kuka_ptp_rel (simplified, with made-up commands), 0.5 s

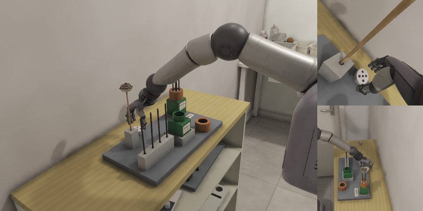R joints 122 -20 -10 73 33 -15 -11, 652 -61 68, 0 0 -100, 100 -1 0, 56, tips 12 5 105, 18 74 106, 3 74 105, -10 75 102. Torso joints 773. Base. Camera 40 543 548, 58 -69 -43, -78 -62 -5

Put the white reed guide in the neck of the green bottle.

PTP_REL {A1 -2.34, A2 -0.64, A3 -1.06, A4 -1.82, A5 0.19, A6 0.23, A7 1.24}
GRIP(56.7)
